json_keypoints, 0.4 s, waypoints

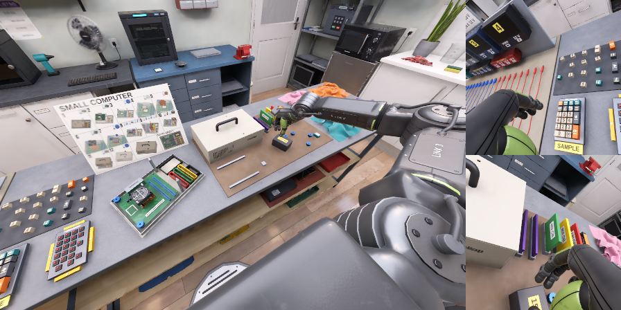R 497 -505 101, -1 1 -100, 94 -34 -1, 30, tips 15 24 124, 24 69 125, 6 70 125, -10 40 66, -21 39 59. L 349 469 220, 0 0 -100, -82 -57 0, 96, tips 15 12 123, 21 -106 124, 4 -106 125, -13 -107 122, -28 -104 102. Base. Head -28 48. Camera 91 -37 574, 59 -32 -74, -47 -88 0
{"right": {"points": [497.6, -506.0, 220.7, 473.3, -496.6, 100.9, 520.6, -513.5, 100.5], "thumb": [15.2, 24.1, 124.1], "index": [23.7, 69.1, 125.2], "middle": [6.1, 69.5, 125.4], "ring": [-10.1, 40.2, 65.7], "little": [-21.2, 39.5, 59.2]}, "left": {"points": [349.2, 469.1, 339.8, 301.0, 435.9, 220.1, 396.5, 501.7, 219.5], "thumb": [15.1, 12.0, 123.1], "index": [21.1, -105.7, 124.2], "middle": [4.0, -106.2, 125.3], "ring": [-12.5, -106.9, 121.5], "little": [-28.1, -104.4, 102.2]}, "base": [0.0, 0.0, 0.000], "head": [-0.490, 0.837]}

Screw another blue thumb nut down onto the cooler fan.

{"right": {"points": [505.6, -607.3, 191.4, 483.0, -595.8, 71.3, 529.0, -618.8, 71.5], "thumb": [15.2, 23.1, 124.0], "index": [23.7, 70.0, 125.1], "middle": [6.1, 70.2, 125.3], "ring": [-10.2, 40.2, 65.3], "little": [-21.6, 39.5, 59.6]}, "left": {"points": [349.4, 468.7, 339.9, 301.1, 435.5, 220.2, 396.6, 501.3, 219.6], "ring": [-12.6, -106.9, 121.5]}}
